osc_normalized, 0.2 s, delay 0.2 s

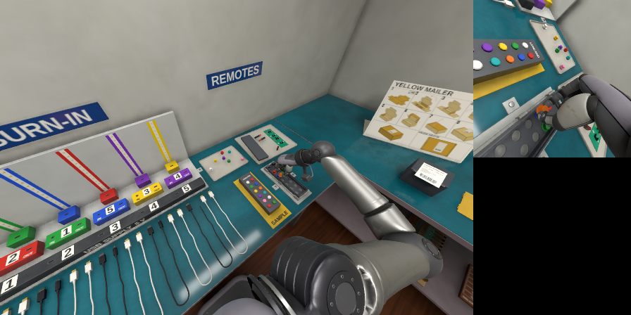R 331 -436 65, 0 0 -100, 96 28 1, 2, tips 12 28 105, 13 49 106, 6 37 58, -8 35 51. Base. Head -36 47. Camera 114 -50 591, 55 -40 -73, -59 -81 0

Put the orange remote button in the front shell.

[-0.001, -0.003, -0.004, 0.000, 0.000, 0.000, 1.00, 0.000, 0.000, 0.000, 0.000, 0.000, 0.000, 0.000, 0.000, 0.000, 0.000, 0.000, 0.000, 0.000, 0.000, 0.000, 0.000, 0.000]
